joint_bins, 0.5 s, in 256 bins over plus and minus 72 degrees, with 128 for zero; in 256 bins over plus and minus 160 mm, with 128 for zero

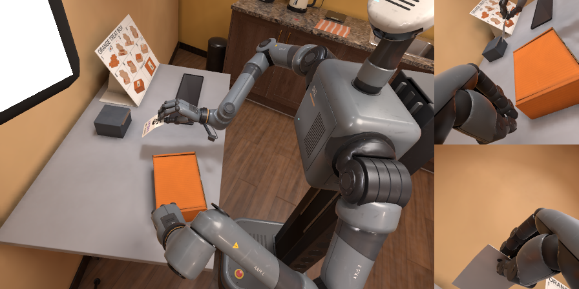R joints 32 68 -67 127 126 64 -67, 576 -157 179, 88 12 -46, 46 7 89, 0, tips 17 42 123, 24 55 124, 6 55 124, -13 54 120. L joints -3 34 7 129 68 -84 -33, 465 240 159, 9 -13 -99, -53 83 -16, 0, tips 16 -40 123, 24 -51 125, 6 -50 124, -13 -52 121. Torso joints 712. Base. Camera 400 525 804, -4 -69 -73, -99 -7 12

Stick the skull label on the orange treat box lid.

127 110 121 138 124 137 108 0 128 128 128 128 128 128 128 128 128 128 128 128 128 128 128 128 128 128 128 1 128 128 128 128 128 128 128 128 128 128 128 128 129 128 128 128
